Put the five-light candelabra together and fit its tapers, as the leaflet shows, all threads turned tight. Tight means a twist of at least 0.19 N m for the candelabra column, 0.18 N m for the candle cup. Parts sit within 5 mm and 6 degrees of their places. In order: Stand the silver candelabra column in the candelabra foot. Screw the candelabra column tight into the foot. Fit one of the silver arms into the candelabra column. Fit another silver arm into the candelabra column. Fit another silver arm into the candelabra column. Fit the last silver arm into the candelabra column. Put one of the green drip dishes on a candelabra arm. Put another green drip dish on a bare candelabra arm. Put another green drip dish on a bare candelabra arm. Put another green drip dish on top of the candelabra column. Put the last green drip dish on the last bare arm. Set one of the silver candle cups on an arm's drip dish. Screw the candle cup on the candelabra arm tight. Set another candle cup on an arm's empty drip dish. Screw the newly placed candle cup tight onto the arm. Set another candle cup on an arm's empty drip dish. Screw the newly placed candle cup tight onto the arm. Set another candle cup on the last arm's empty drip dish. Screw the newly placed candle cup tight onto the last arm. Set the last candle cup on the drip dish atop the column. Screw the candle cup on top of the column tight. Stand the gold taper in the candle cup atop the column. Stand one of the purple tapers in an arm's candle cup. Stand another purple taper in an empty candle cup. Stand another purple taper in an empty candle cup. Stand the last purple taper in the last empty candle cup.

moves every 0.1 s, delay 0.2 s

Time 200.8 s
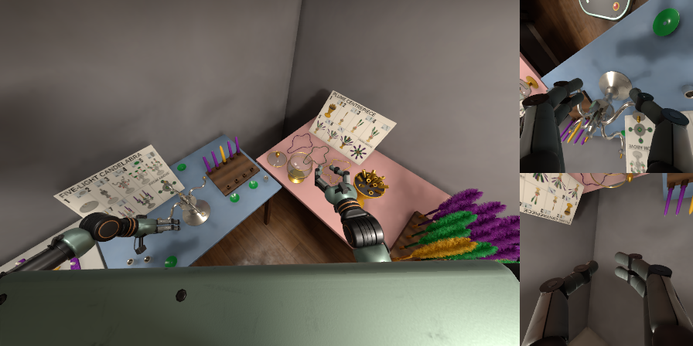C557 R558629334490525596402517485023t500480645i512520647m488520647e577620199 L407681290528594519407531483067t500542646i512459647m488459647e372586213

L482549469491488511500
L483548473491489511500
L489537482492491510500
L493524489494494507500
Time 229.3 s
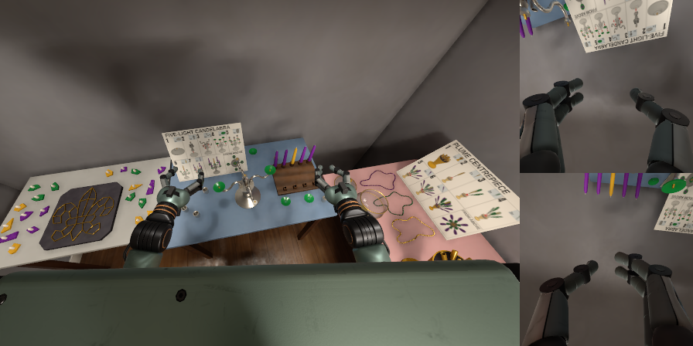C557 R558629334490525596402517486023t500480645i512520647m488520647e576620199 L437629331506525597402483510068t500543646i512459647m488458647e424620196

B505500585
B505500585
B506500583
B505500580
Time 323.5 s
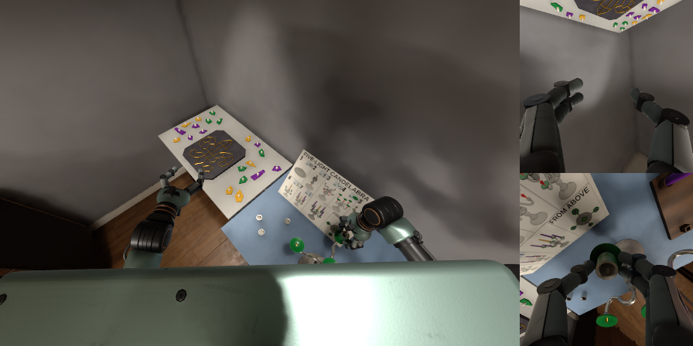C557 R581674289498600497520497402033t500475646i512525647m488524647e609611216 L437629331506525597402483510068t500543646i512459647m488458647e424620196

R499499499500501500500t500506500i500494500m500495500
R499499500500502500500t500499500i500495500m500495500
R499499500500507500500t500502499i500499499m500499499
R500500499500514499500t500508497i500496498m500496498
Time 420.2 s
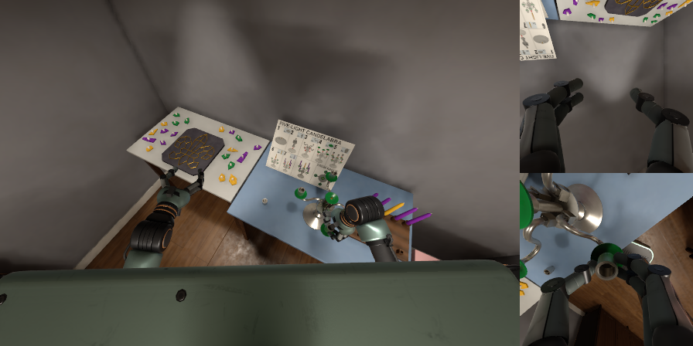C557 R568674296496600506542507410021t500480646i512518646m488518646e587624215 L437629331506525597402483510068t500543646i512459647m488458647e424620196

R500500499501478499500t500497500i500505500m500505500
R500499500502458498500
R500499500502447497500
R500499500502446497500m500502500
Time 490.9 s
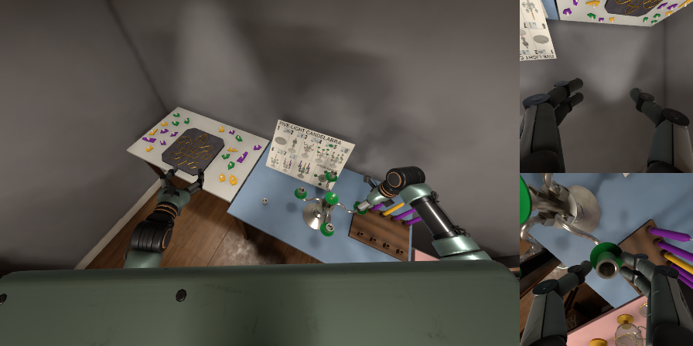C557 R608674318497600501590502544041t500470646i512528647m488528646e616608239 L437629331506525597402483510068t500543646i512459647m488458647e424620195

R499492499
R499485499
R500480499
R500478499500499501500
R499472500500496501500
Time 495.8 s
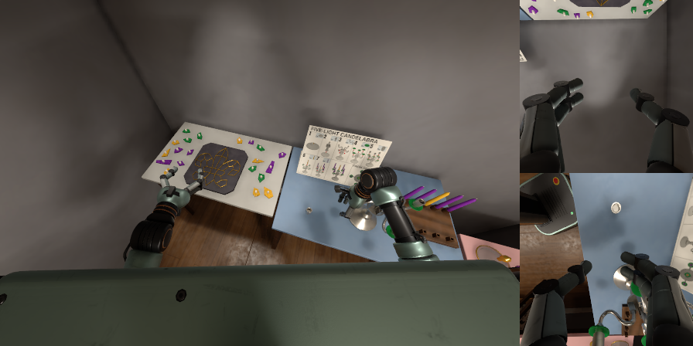C557 R584675317497600501524500597041t500470646i512528647m488528646e596623238 L437629331506525597402483510068t500543646i512459647m488458647e424620196

R472547523501461498500
R475544522501460498500
R482536517501465499500
R489526510501473499500
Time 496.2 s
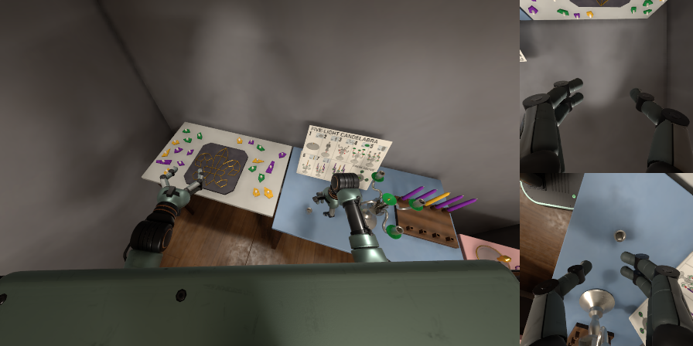C557 R572696325499600500471500596041t500470646i512528647m488528646e573631246 L437629331506525597402483510068t500543646i512459647m488458647e424620195

R496515504501483499500
R497508501500490500500
R499503500500496500500
R500501500501498500500
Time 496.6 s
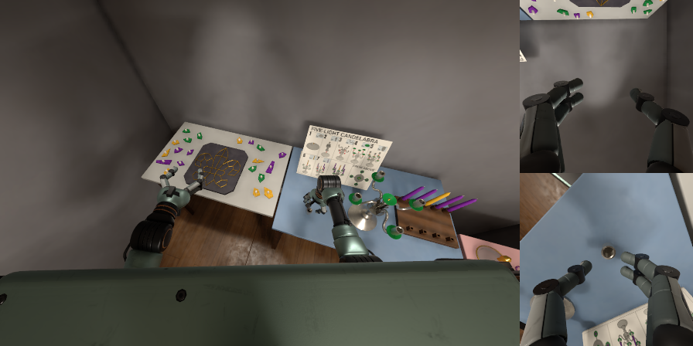C557 R566708331500600500435500576041t500470646i512528647m488528646e566630253 L437629331506525597402483510068t500543646i512459647m488458647e424619195

hold
R501500499500500500500
hold
hold
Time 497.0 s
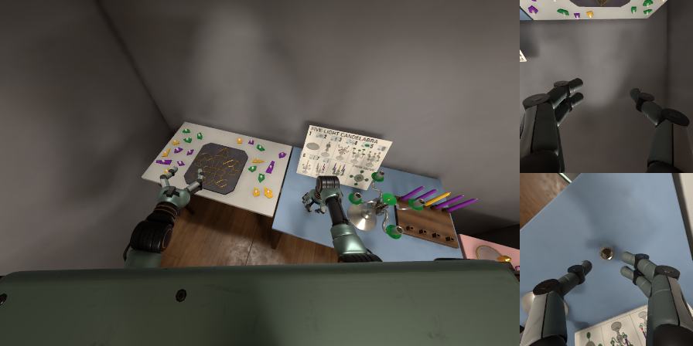C557 R565709331500600500432500573041t500470646i512528647m488528646e565630254 L437629331506525597402483510068t500543646i512459647m488458647e424620195

R500499499
hold
R500505499
R500515500
R501522500
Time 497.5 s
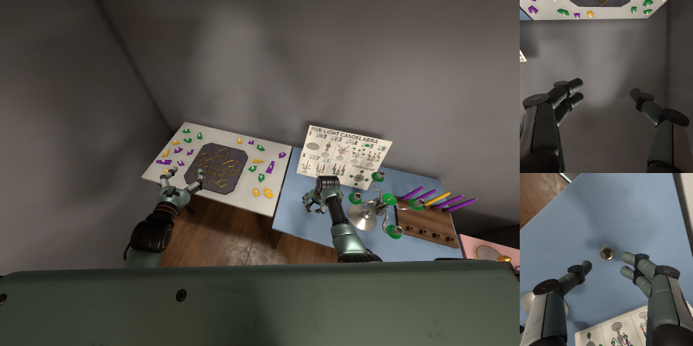C557 R566709331500600500432500573041t500470646i512528647m488528646e565630254 L437629331506525597402483510068t500543646i512459647m488458647e424620195

R501521500
R500517499
R500514499
R500512499
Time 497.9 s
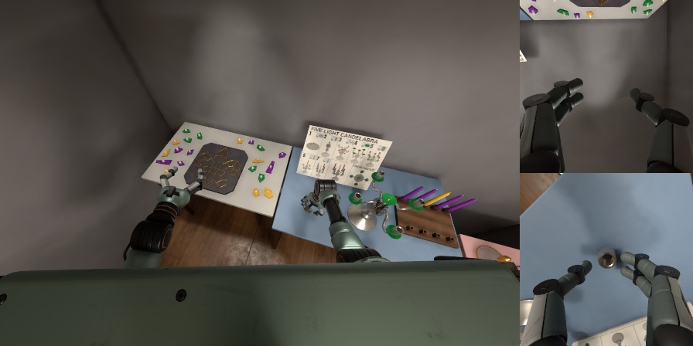C557 R566718331500600500432500573041t500470646i512528647m488528646e565630257 L437629331506525597402483510068t500543646i512459647m488458647e424620195

R500510499
R500507500
R500503500
R500501499
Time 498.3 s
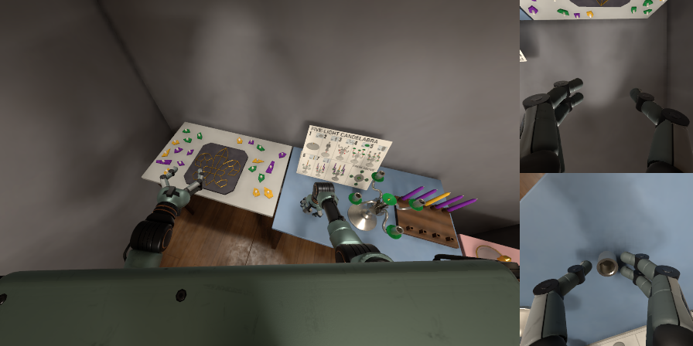C557 R566723331500600500432500573041t500470646i512528647m488528646e564629260 L437629331506525597402483510068t500543646i512459647m488458647e424620195

hold
hold
hold
Rt500505500i500496500m500496500
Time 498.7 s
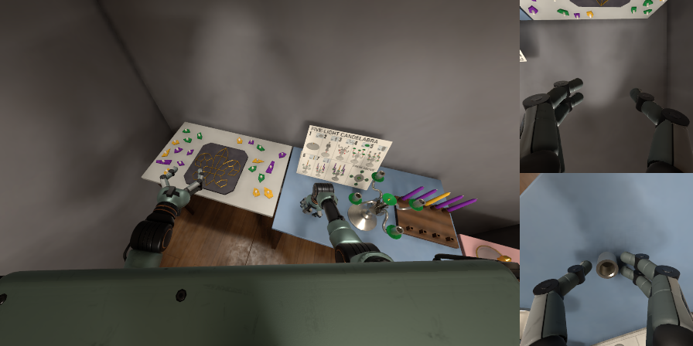C557 R566724331500600500432500573041t500470646i512528647m488528646e564629261 L437629331506525597402483510068t500543646i512459647m488458647e424620195

Rt500513500i500488500m500489500
Ri500488500m500489500
Rt500503499i500498499m500498500
Rt500508496i500494497m500494498
Rt500517492i500488495m500488495
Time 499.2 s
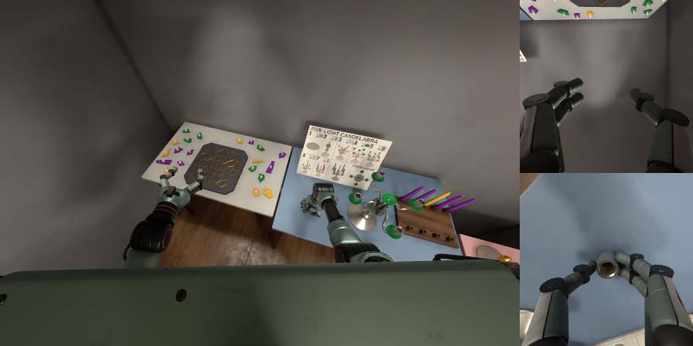C557 R566724331500600500432500573023t500480646i512520647m488521647e564629261 L437629331506525597402483510068t500543646i512459647m488458647e424620195

Rt500521490i500484494m500484494
Rt500520491i500484494m500484494
Rt500521491i500483494m500482494
hold
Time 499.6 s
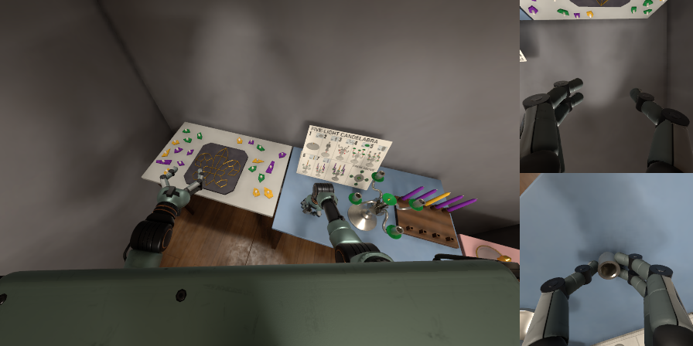C557 R566724331500600500432500573020t500482644i512519646m488520646e564629261 L437629331506525597402483510068t500543646i512459647m488458647e424620195

Rm500482493
hold
hold
R500492499
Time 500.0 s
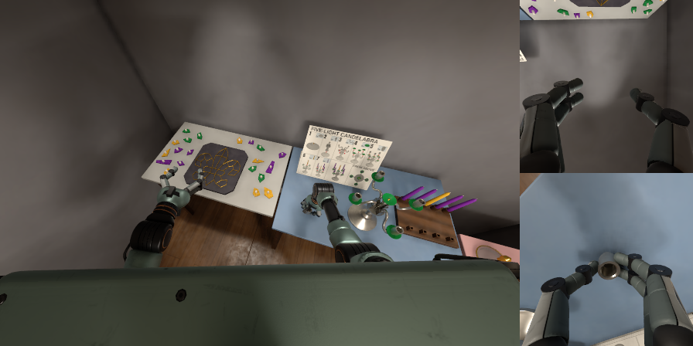C557 R566724331500600500432500573019t500483644i512518646m488520646e564629261 L437629331506525597402483510068t500543646i512459647m488458647e424620195

R500484499500498500500
R503475501500489500500
R507467503500478500500
R513457506501467500500
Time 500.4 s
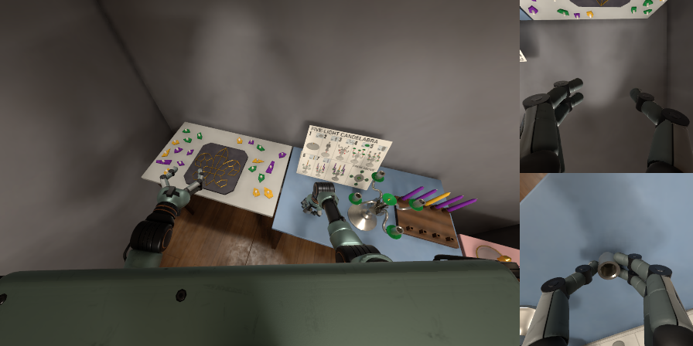C557 R566721331500600500431500573019t500482644i512518646m488520646e564629259 L437629331506525597402483510068t500543646i512459647m488458647e424619195

R518448509501460501500
R523443509500456500500
R525442510500455500500
R527441510500454500500
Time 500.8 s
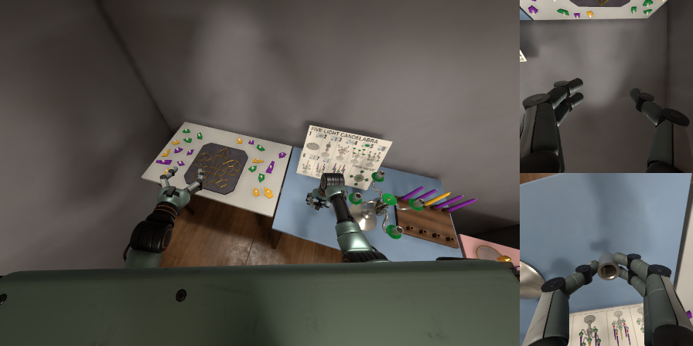C557 R572701335499600501404499530018t500483644i512517645m488520646e572629256 L437629331506525597402483510068t500543646i512459647m488458647e424620195

R529444508500456500500t500520491i500486495m500481493
R532444506500456499500
R536445503500456499500
R541451498499458499500
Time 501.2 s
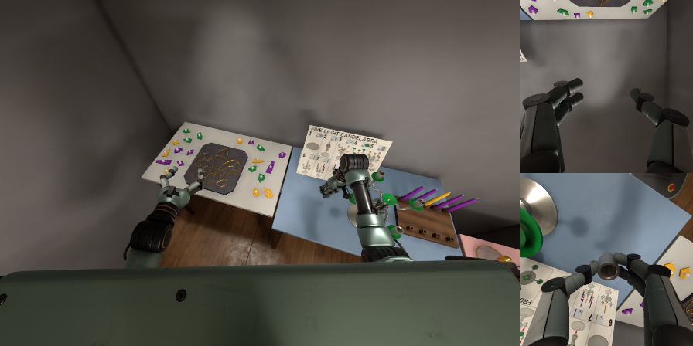C557 R582680338499600501404500472018t500483644i512517645m488520646e582626258 L437629331506525597402483510068t500543646i512459647m488458647e424620195

R547458494499462499500
R554471488499470500500
R558483483500477500500
R559494479500484500500
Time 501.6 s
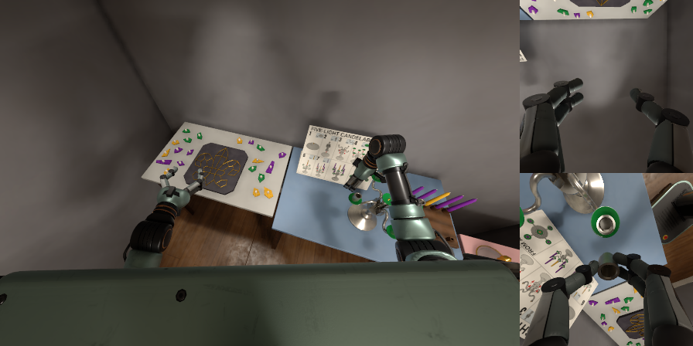C557 R599659338501600500437501422018t500483644i512517645m488520646e601617260 L437629331506525597402483510068t500543646i512459647m488458647e424619195

R555500479500489500500
R541504483499491500500
R526504488500491500500
R514503493500492500500
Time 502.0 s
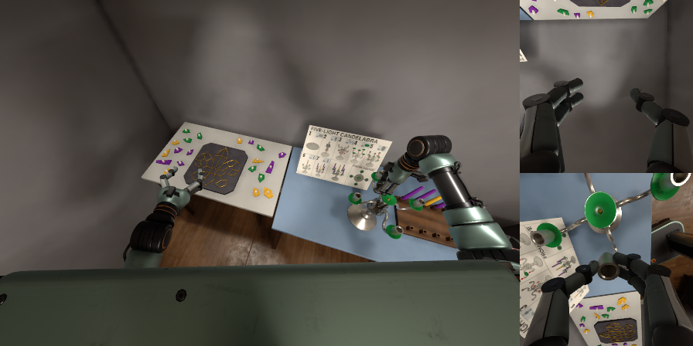C557 R623656331500600500459500409018t500483644i512517645m488520646e621601252 L437629331506525597402483510068t500543646i512459647m488458647e423619195

R507500496500495500500
R502500497500498500500
R501499497
hold
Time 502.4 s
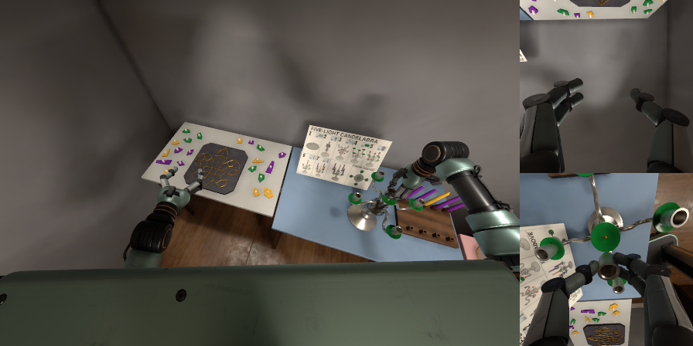C557 R631658328500600500469499405018t500483644i512517645m488520646e625596249 L437629331506525597402483510068t500543646i512459647m488458647e424620195

R500498499500499500500
hold
hold
hold
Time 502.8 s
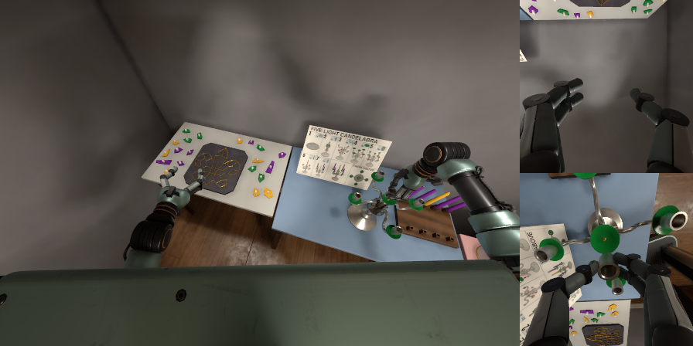C557 R632658327500600499470499404018t500483644i512517645m488520646e626595248 L437629331506525597402483510068t500543646i512459647m488458647e424620195

Rt500519492i500487495m500481492
hold
hold
R509502497
R518506495501500499500
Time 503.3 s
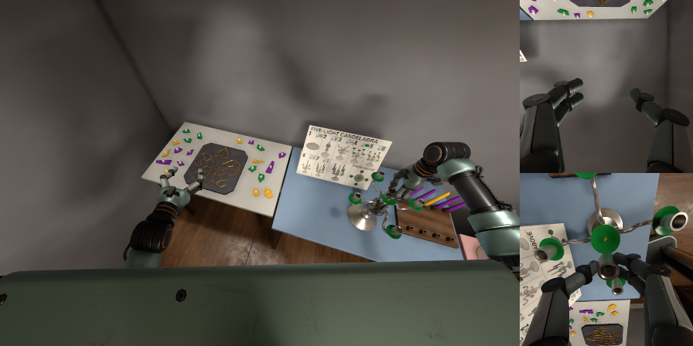C557 R632658327500600499471499404019t500482644i512517645m488520646e626596249 L437629331506525597402483510068t500543646i512459647m488458647e424620195

R517509495
R508510496
R502507498
R500503498
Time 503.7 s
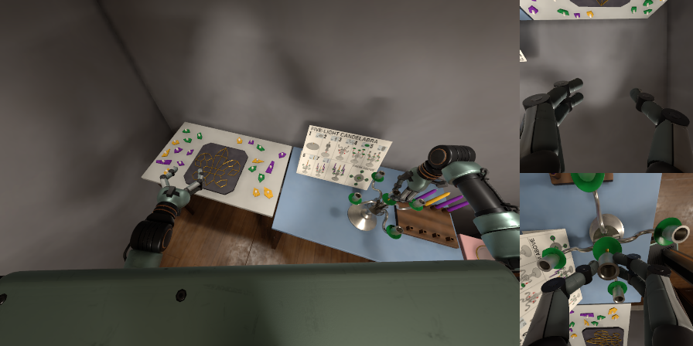C557 R637661326500600500471500404019t500482644i512517645m488519646e626595248 L437629331506525597402483510068t500543646i512459647m488458647e424620195

R500500499
hold
hold
R499499499
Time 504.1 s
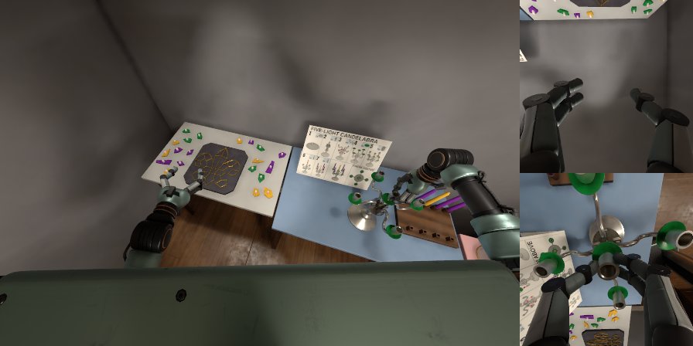C557 R638663326500600500471500404019t500482644i512517645m488519646e626596248 L437629331506525597402483510068t500543646i512459647m488458647e424620195

hold
hold
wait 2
R500500499
R500501499
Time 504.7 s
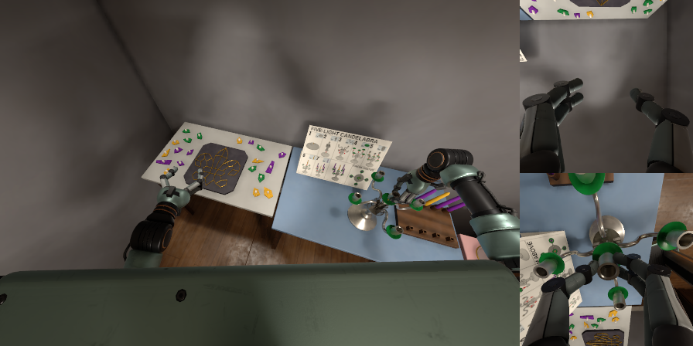C557 R638663326500600500471500404019t500482644i512517645m488519646e626596248 L437629331506525597402483510068t500543646i512459647m488458647e424620195

R499502499
R499502499
R499502499
R499498499
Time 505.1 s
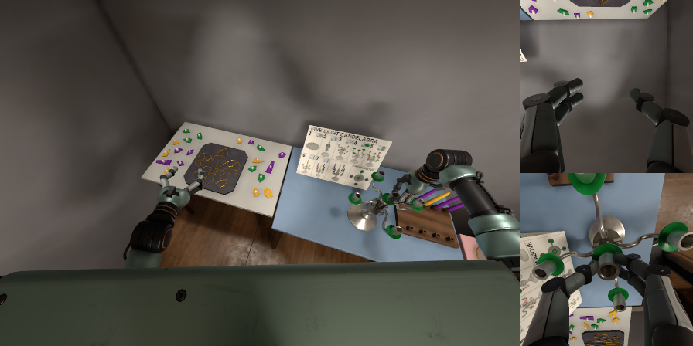C557 R638664326500600500471500404019t500482644i512517645m488519646e625596248 L437629331506525597402483510068t500543646i512459647m488458647e424620195

hold
R499499499
hold
hold
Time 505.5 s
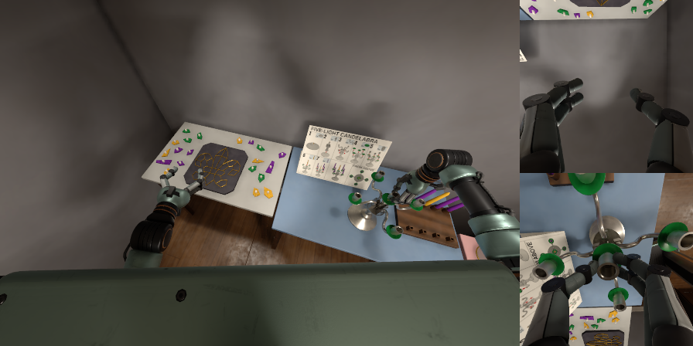C557 R638664326500600500471500404019t500482644i512517645m488519646e625596248 L437629331506525597402483510068t500543646i512459647m488458647e424620195

hold
Ri500488496m500480492
R499500499
R499501499
R499502499
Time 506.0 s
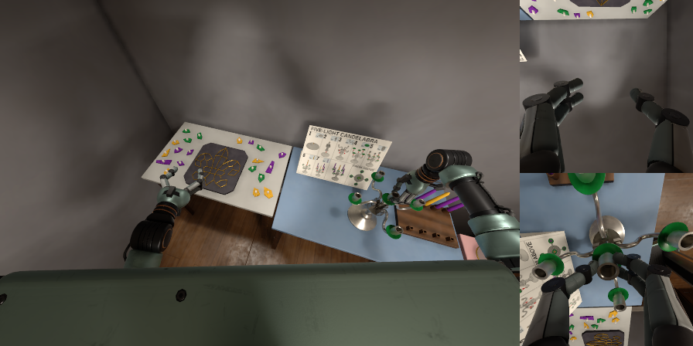C557 R638664326500600500471500404019t500482644i512517645m488519646e625596248 L437629331506525597402483510068t500543646i512459647m488458647e424620195

hold
R499501499
R499500499
R499499499
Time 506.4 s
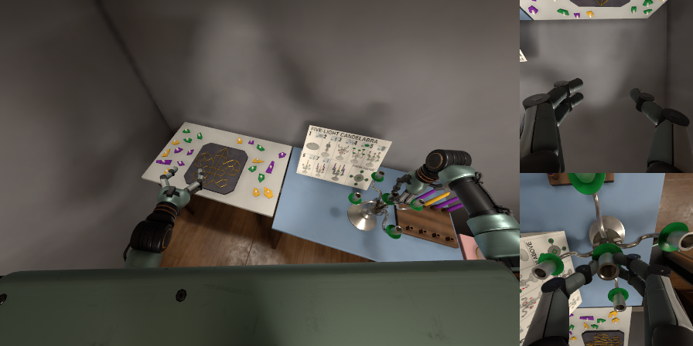C557 R639664326501600500471500404019t500482644i512517645m488519646e625597248 L437629331506525597402483510068t500543646i512459647m488458647e424620196

hold
R499498499
R499498500
R500499500
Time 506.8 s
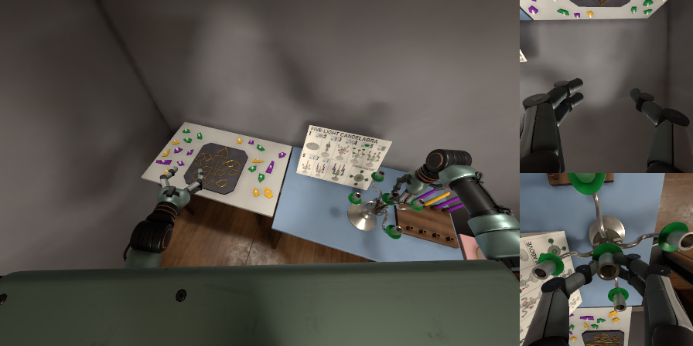C557 R638664326500600500471500404019t500482644i512517645m488519646e625596248 L437629331506525597402483510068t500543646i512459647m488458647e424620195

R499500500
R499501499
hold
hold
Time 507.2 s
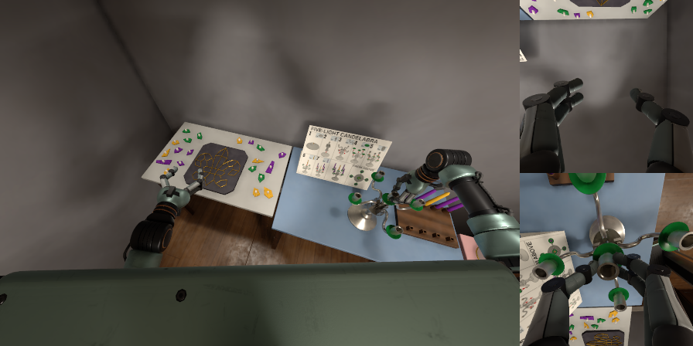C557 R638664326500600500471500404019t500482644i512517645m488519646e625597248 L437629331506525597402483510068t500543646i512459647m488458647e424620195

R500501499
R501500498
hold
R501499498
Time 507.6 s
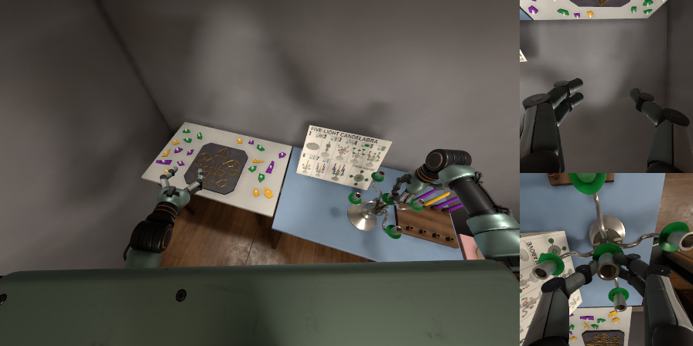C557 R638664326500600500471500404019t500482644i512517645m488519646e625597249 L437629331506525597402483510068t500543646i512459647m488458647e424620196

R500498497
R499499497
hold
R499500498
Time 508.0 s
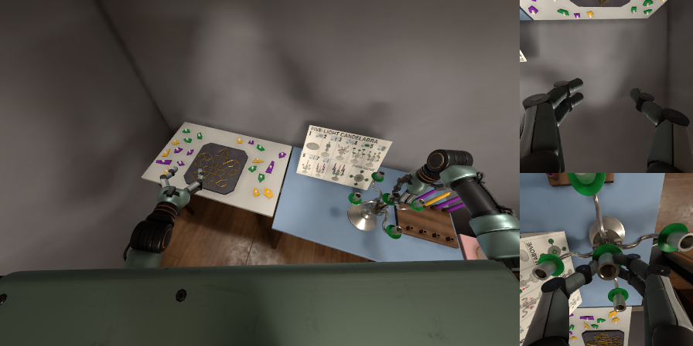C557 R639664326500600500471500404019t500482644i512517645m488519646e625596248 L437629331506525597402483510068t500543646i512459647m488458647e424620195

R499501498
R498501499
hold
R499500499
R498499498
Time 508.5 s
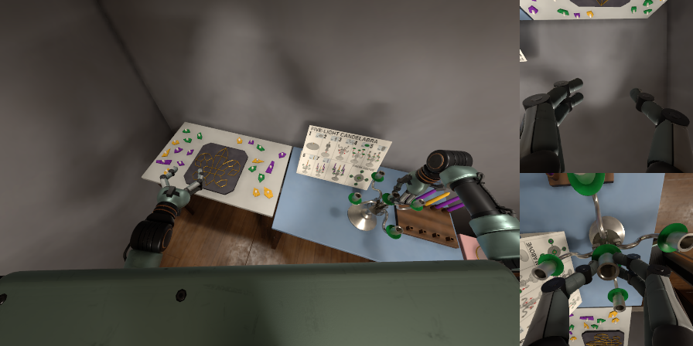C557 R639664326500600500471500404019t500482644i512517645m488519646e626596248 L437629331506525597402483510068t500543646i512459647m488458647e424620196

R497499498
R497499500
R498498501
R498498500
